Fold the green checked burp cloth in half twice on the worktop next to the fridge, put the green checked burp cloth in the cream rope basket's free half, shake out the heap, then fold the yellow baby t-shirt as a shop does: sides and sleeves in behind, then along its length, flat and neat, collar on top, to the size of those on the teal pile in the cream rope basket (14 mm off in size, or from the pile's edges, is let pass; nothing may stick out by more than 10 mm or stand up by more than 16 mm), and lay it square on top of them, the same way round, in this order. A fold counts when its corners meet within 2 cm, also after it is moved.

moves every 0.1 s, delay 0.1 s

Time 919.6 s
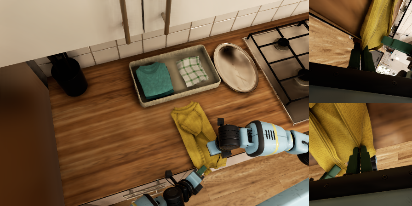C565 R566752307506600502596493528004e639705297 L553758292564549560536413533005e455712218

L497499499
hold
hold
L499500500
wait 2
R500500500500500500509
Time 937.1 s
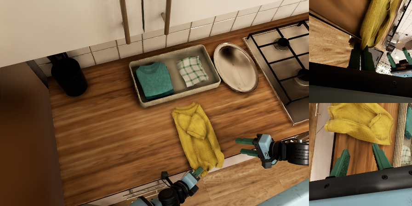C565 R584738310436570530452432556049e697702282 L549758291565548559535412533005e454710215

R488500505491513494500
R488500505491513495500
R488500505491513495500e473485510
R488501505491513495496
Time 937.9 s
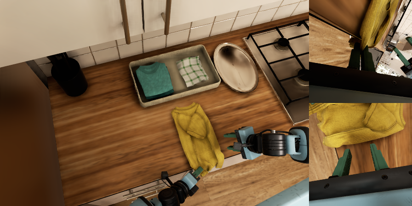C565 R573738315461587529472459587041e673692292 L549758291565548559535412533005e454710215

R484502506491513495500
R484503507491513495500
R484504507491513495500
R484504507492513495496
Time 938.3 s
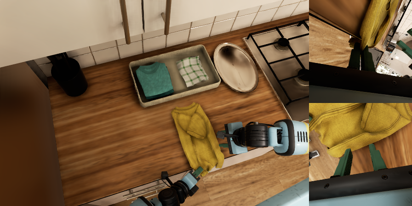C565 R566739318474594522488474596037e659690294 L549758291564548559535412533005e454710215

R484504507492513495500
R483504506491513495500
R483505506491513495500e464500498
R484505507491512495497e464502497
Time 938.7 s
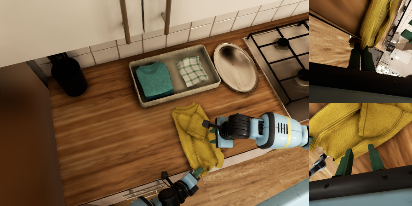C565 R560741320483598515503486599033e644691295 L549758291564548559535412533005e454710215

R484505507492512495500e465503495
R485507506492513495500
R485512506492512495500
R486518506493510496500
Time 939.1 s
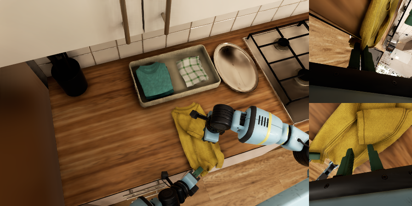C565 R552744323494600502524500597030e628692293 L549758291565548559535412533005e454710215

R489522505495507497500
R494523504497505498500
R498520502499503499500
R500513501
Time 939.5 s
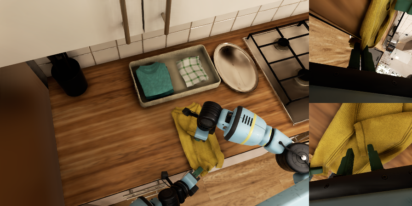C565 R548752325498600495533506594030e616699290 L549758291565548559535412533005e454710215

R500507500
R500502500
hold
hold
R500502500
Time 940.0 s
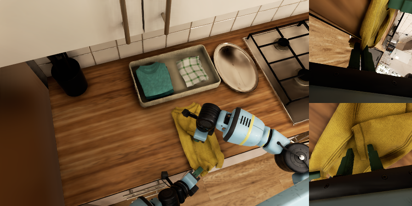C565 R548756325498600495534505594030e616702291 L549758291565548559535412533005e454710215

R500503500
R500503500
hold
hold
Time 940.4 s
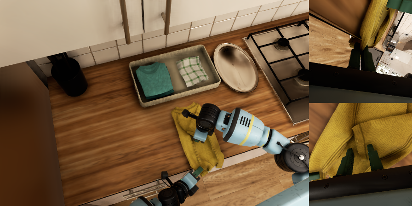C565 R548757325498600495534505594030e616702291 L549758291565548559535412533005e454710215

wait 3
R500501500
hold
R500502500
hold
R500501500500500500494
R500501501
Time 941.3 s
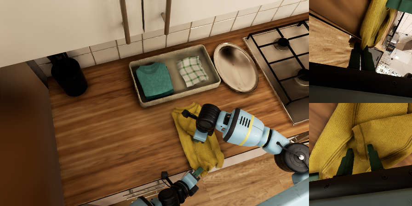C565 R548758325498600495534505594030e617702291 L549758291565548559535412533005e454710215

R501501502500500500492
R501501502500500500496
R501501502500500500494
R501501502
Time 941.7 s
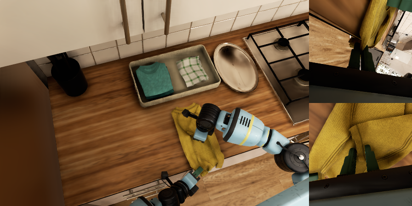C565 R548758326498600495534505594020e617702291 L549758291565548559535412533005e454710215

R500501502500500500496
R501501502
R501501502500500500497
R501501503
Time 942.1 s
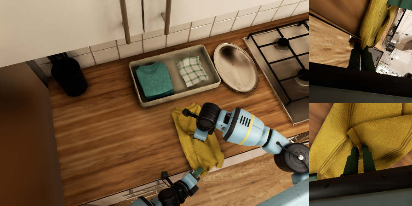C565 R548758326498600495534505594011e616703291 L549758291565548559535412533005e454710215

R500501502500500500497
R501501502
R501501502
hold
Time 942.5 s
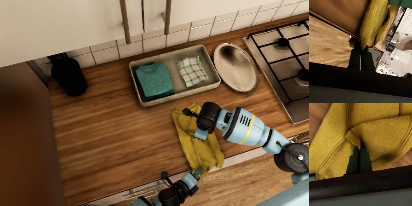C565 R548758327498600495534505594003e616703291 L549758291565548559535412533005e454710215

R500501502500500500497
hold
hold
hold
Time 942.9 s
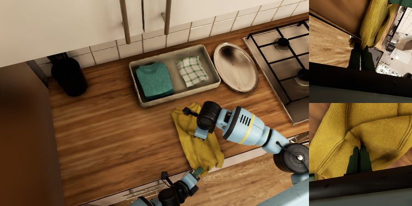C565 R549758328498600495534505594003e616703291 L549758291565548559535412533005e454710215

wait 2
R500497501501501499500
R500494501503501499500
R498491501504501498500
R497489502505502497500
R495488503507503497500
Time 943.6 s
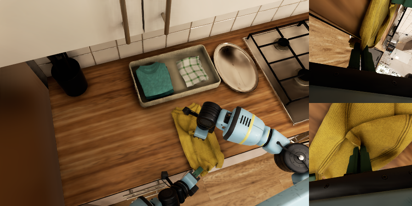C565 R548756328500600499535501594003e615701290 L549758291565548559535412533005e454710215

R493489503509504496500
R492491503510506496500
R490492504510507495500
R490496505510507495500
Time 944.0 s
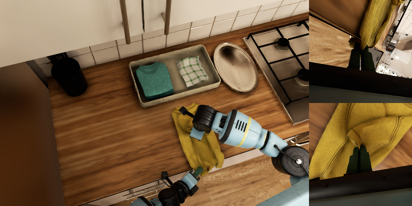C565 R546751330506599511541487590003e611698287 L549758291565548559535412533005e454710215

R490500505509506495500
R494500504506504497500
hold
hold
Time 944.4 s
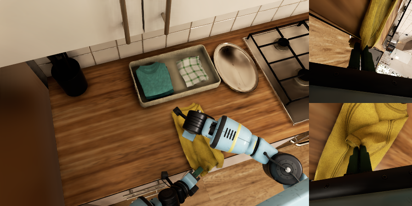C565 R542750331514597522548474584003e602698282 L549758291565548559535412533005e454710215

R500500500
hold
hold
hold
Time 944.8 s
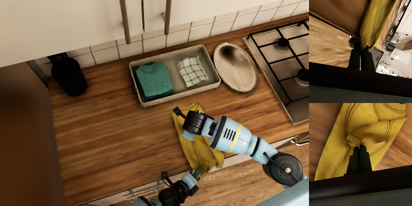C565 R542750331514596523548474584003e602698282 L549758291565548559535412533005e454710215

R499500501501501502500
R497500501502502504500
R496499502503502506500
R494499502504502507500
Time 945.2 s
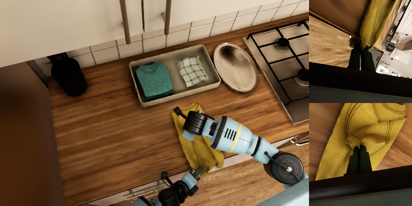C565 R541750332511596524550474583003e604698283 L549758291565548559535412533005e454710215

R493500501504503507500
R493502501504503506500
R494505501505503505500
R495507500504503504500
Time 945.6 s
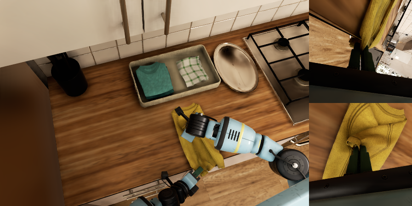C565 R538750332503596529555474579003e608697285 L549758291565548559535412533005e454710215

R497507500503502502500e500498500
R499507500502501500500
R499505500
R500503500
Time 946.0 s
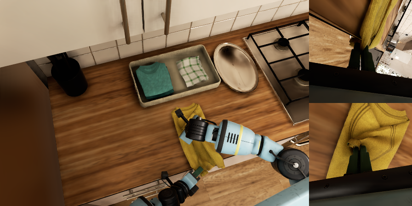C565 R537753332500594534559473576003e609696286 L549758291565548559535412533005e453710215

R500502500500500499500
hold
hold
hold
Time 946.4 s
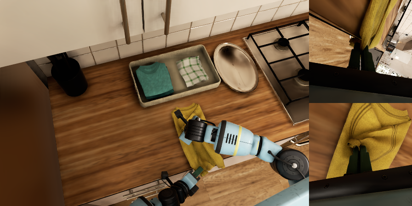C565 R537754332501594534558472576003e608697286 L549758291565548559535412533005e453710215

R501502500501501500500
R500504500501501500510
R498504499500500500507
R497503497500500500512
